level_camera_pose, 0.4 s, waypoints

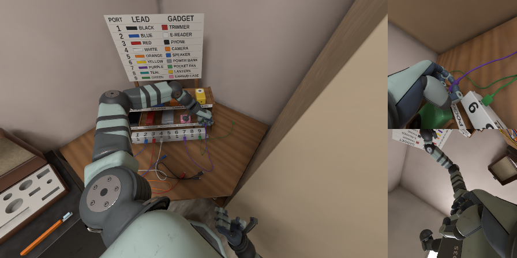R 109 453 62, 7 -99 10, -88 -1 48, 14, tips 15 21 91, 14 58 92, 6 36 62, -9 34 55. L 63 545 488, 6 100 -6, -100 6 -4, 0, tips 15 -29 90, 16 -46 91, 5 -38 53, -9 -36 47. Base. Head 40 49. Camera 1464, 0 76 65, 100 0 0
R527613265507401510412499548014t500500500i500500500m500500500r500500500 L516636372506600494400506496000t500500500i500500500m500500500r500500500 B500500500 E500500

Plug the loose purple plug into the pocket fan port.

Rt501499500i500499500r500500499 L514638376508599493400508498000t501494497i501506496
